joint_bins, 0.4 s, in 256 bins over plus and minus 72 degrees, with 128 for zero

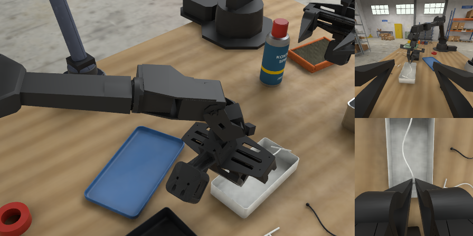R joints 52 46 55 3 63 137, 426 17 46, 14 25 -96, 99 5 16, 4. L joints -2 9 128 88 85 42, 386 279 180, 7 -99 -8, -100 -7 -3, 66. Camera 660 -349 583, -53 51 -68, 70 71 -1

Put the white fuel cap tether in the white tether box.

129 131 130 126 124 130 0 128 128 128 128 128 128 255
